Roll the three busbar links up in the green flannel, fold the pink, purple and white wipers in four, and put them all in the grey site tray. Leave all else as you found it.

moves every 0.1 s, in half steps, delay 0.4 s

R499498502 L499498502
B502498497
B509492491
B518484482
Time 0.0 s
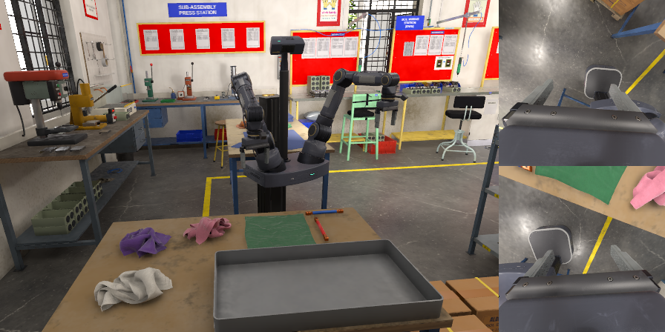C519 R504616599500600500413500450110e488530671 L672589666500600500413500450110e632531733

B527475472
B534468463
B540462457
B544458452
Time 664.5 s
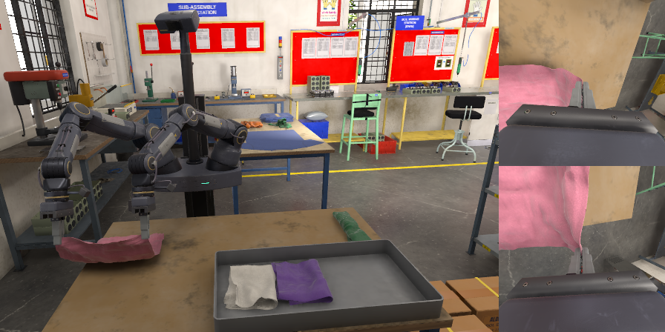C519 R352634462504593463510462408002e334549557 L418634469504593463510463408002e435554564

R502506493 L502508491
R503500497
R502496501498500500500
hold
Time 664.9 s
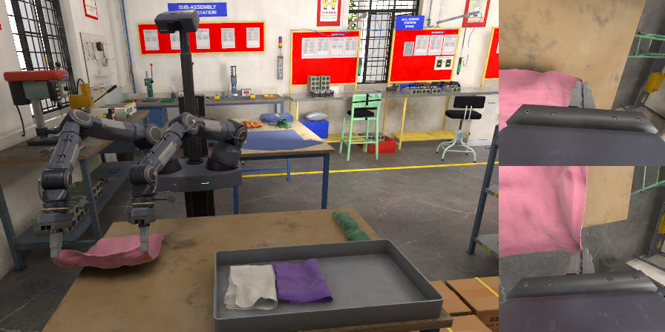C519 R353639456505590458509457410002e335556553 L419639464505591458510458410002e436562561

hold
R500498502
hold
hold
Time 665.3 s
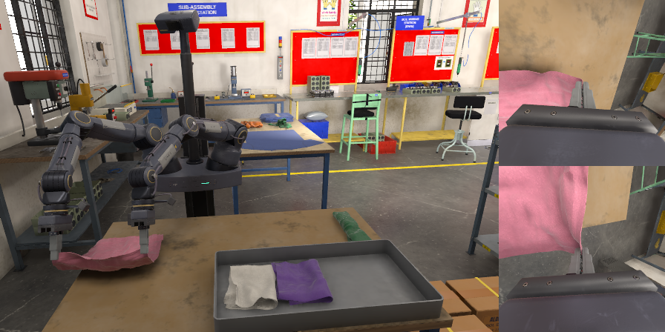C519 R354640455505590456509456411002e336557552 L419641462505590457510456411002e436564560

L502496501
hold
hold
hold
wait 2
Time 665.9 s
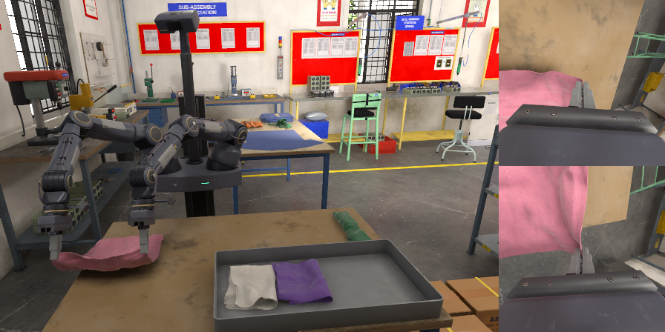C519 R353641455505590456509456411002e336557552 L419640462505590457510456411002e436564560

R501494512 L501494512
R500490525500500498500 L500490525
R496484542501498498500e475482525 L495484540
R494482553 L494482553
R494484559503498497500 L494484561
R496486561503498495500 L495488563
R496494561503498495500 L494494561
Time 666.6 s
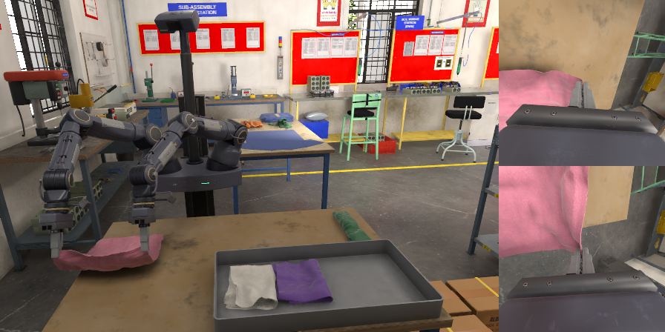C519 R353640457505590456509456411002e335555553 L419640464505590457510456411002e435561562

R493498557 L495498557e476470539
R495506555501498498500 L497504554
R493508557503498495500 L496510559
R495512557503498495500 L496512559
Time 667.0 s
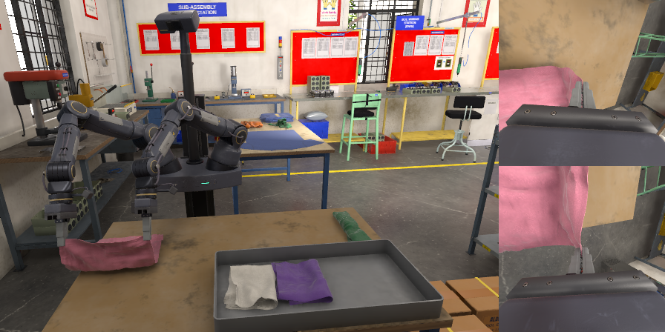C519 R352637468507590458509458410002e329549561 L417637475505590456509456411002e430550570

R493514555501498496500 L495514557
R495520555501498496500 L495520555
R494524553501496494500 L494526553
R496534550501496494500 L493534549498500500500
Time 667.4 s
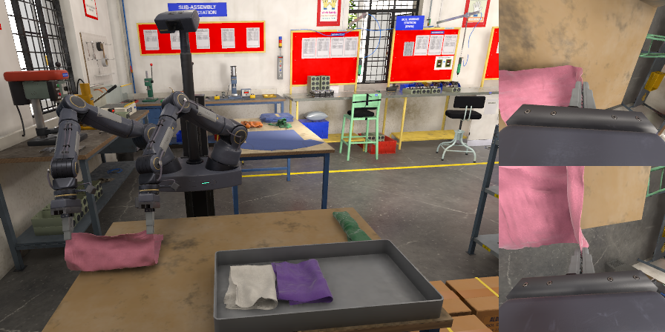C519 R350638480510591459510459410002e325544568 L416638487505590456509456411002e426544578

R494542551501498494500 L493542549
R495546547501498494500 L495546547498500499500
R494544543501496494500 L496546544
R495538540 L497540540498500500500
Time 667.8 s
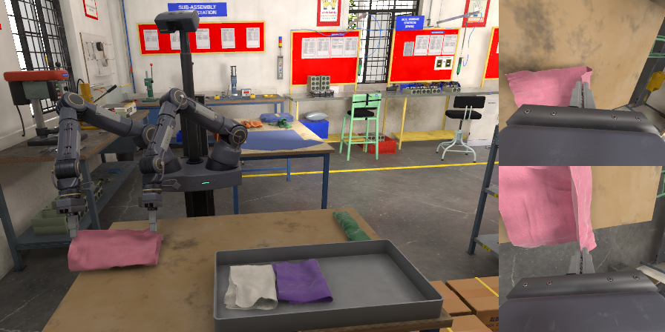C519 R349643492515591461510459409002e321542573 L414643499505590456510456411002e423541584

R496532536499498496500 L496536536
R497528532501498496500 L497530532
R495526530 L497528530
R496520528500498498500 L499522529
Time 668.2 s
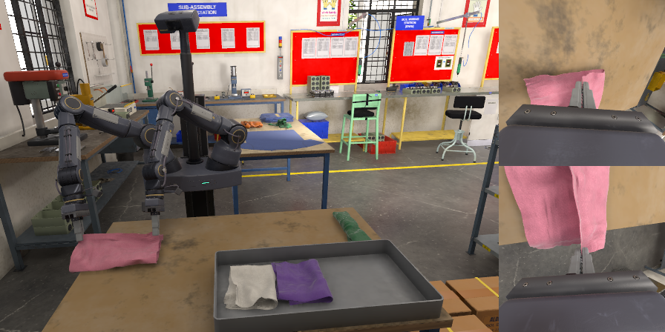C519 R347653501520590462510459409002e317545577 L413653508505589455509455411002e418543588

R499516529500498498500 L499516529
R498514533500500498500 L497512532
R496512536500500498500 L496510534
R496512536500500498500 L497508538
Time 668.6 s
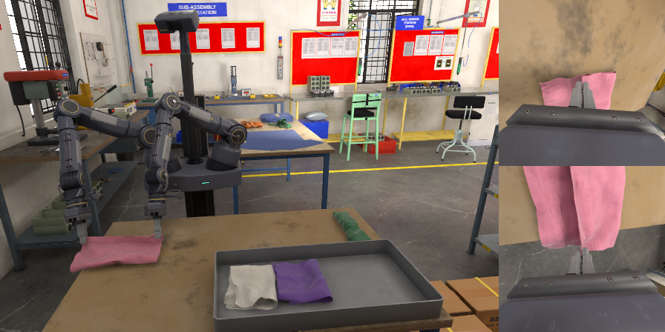C519 R346659507522590462510459409002e313549579 L412659514505589455509455411002e415546590

R496510536 L498506535
R498506527500498498500 L499502529
R499504521 L499502521
R501502512 L499500513
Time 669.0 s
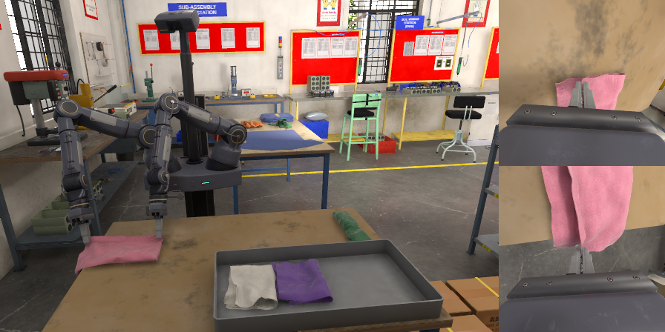C519 R345662513524589462510459409002e311549581 L411662520505589455510455411002e412547593

hold
hold
hold
hold
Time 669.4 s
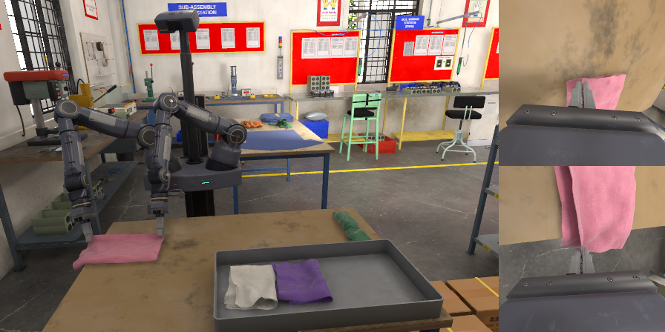C519 R344664518525589462510459409002e309550585 L410663525505589455510455411002e411546597

R501498504500500500510 L501498504500500500510
R501498506500500500508 L501498506500500500508
R500498508 L502498508
R500498510500500500506 L504498509498500500512
R500498510 L504498509
R502498508 L504498507
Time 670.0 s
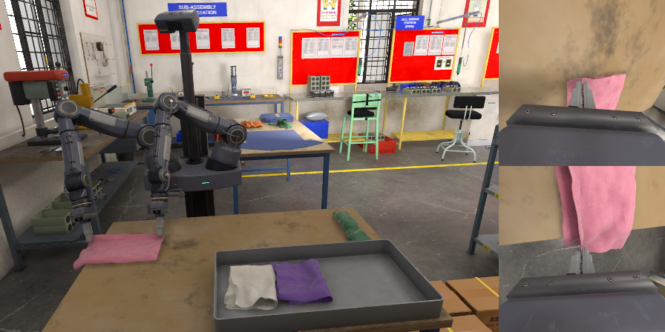C519 R344664519525589463510459409002e309550585 L410663526505589455510455411002e411546597

L501498504
hold
L500498502
R500496502 L501496504
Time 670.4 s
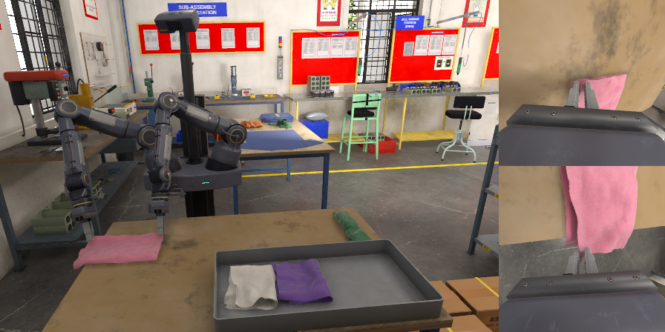C519 R344664520525589463510459409011e309550586 L411663527505589455510454411010e410546598

R496492507501498498500 L502490510502500500500
R491484513503496495500 L502484516504500501500
R484480518502496491500 L499476523506500501500
R482476519503496489500 L500472525506500501500
R481480515505496488500e467540557 L503468520508500500500
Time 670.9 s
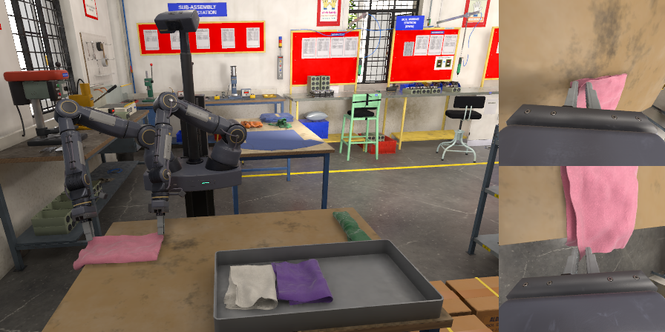C519 R344664520525589463510459409013e309549586 L411662528505589455510454411014e410546599

R482482509507496486506e472544546 L505468513509500502500
R483486504508500484500 L510468508511502502500
R481488498510506483510 L515468504510506500500
R483492496512512483500 L523466503512510497500
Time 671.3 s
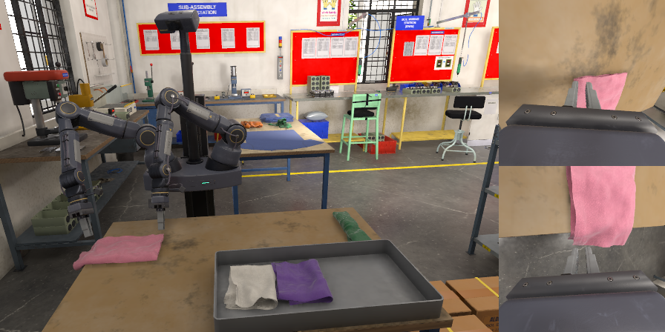C519 R341660523531589465510461409013e303554596 L410658531505591458510458410014e412541601

R480492495516516480515 L529464501514512497500
R480492493517518477500 L535464502514514499500
R479494491520520479504 L540464503514516499500
R481494490521522478500 L546462503514518497500
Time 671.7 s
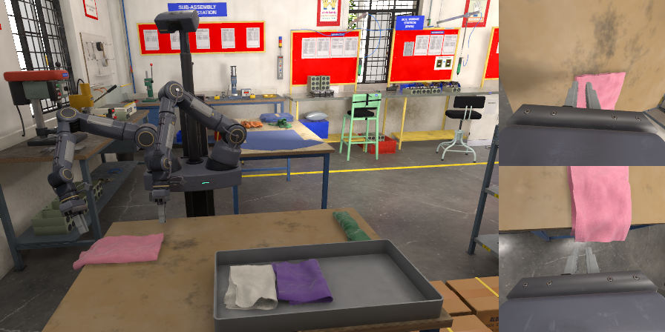C519 R337658524539587470507465407013e299561603 L412653533504593464509464407014e418534600

R483494490521522478504 L548464505515520494500
R486496491521522478500 L548468505514520497500
R487496491521524478500 L550468504512520497500
R494496491522522480500 L548472505510520498500
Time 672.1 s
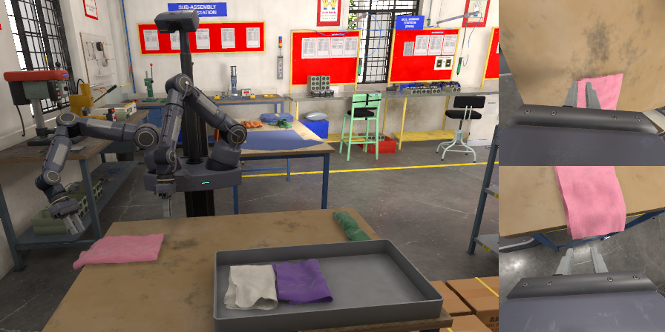C519 R333656523549583475492475403032e297566603 L418646533502596472500472404014e428526595

R498498492522520482509 L549476507509520496506
R502498491520516483500 L547478509509520496500
R502500489520516483504 L550478511508520498511
R502500489522516482500 L553480514506520499500
